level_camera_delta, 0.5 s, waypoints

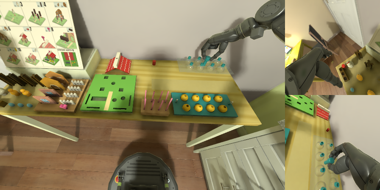R 340 323 462, 0 100 0, -82 0 57, 17, tips 15 31 124, 23 62 125, 7 63 125, -9 41 57, -21 41 52. L -713 281 269, 0 100 0, 99 0 -11, 96, tips 15 12 123, 21 -106 124, 4 -106 125, -13 -107 122, -28 -104 102. Base. Camera 1238, 0 82 57, 100 0 0

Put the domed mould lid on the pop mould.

R469496378500499501485t501511497i499495498m500495498r499501498l500501499 L501499500500500500500 B500500500
